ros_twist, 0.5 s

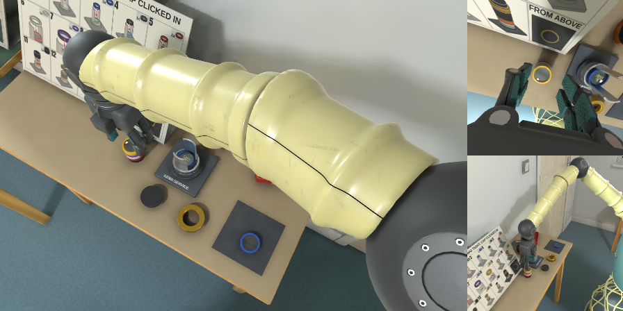R 693 181 830, 0 0 -100, -22 -98 0, 56. Camera 429 -64 1460, 41 4 -91, 26 -96 8

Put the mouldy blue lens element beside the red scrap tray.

twist: {linear: {x: 0.005, y: -0.163, z: 0.136}, angular: {x: 0.00, y: 0.00, z: 0.00}}
gripper: {position: 0.056}
